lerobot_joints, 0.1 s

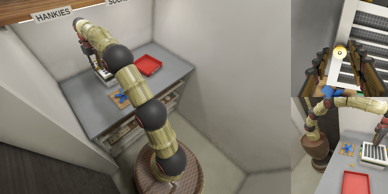R joints 3 40 10 50 0 80 161, 791 -46 942, 1 0 -100, 28 -96 0, 40. Torso joints 29. Base. Camera 36 143 1512, 45 -39 -80, -65 -76 0
{"j1.pos": 3.5, "j2.pos": 39.6, "j3.pos": 9.7, "j4.pos": 49.6, "j5.pos": -0.1, "j6.pos": 80.4, "j7.pos": 160.6, "grip.pos": 30, "t1.pos": 29.4, "forward.pos": 0.0, "left.pos": 0.0, "turn_left.pos": 0.0}

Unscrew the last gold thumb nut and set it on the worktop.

{"j1.pos": 3.6, "j2.pos": 39.4, "j3.pos": 9.8, "j4.pos": 49.7, "j5.pos": 0.3, "j6.pos": 80.2, "j7.pos": 159.8, "grip.pos": 12, "t1.pos": 29.4, "forward.pos": -0.2, "left.pos": 0.0, "turn_left.pos": 0.0}
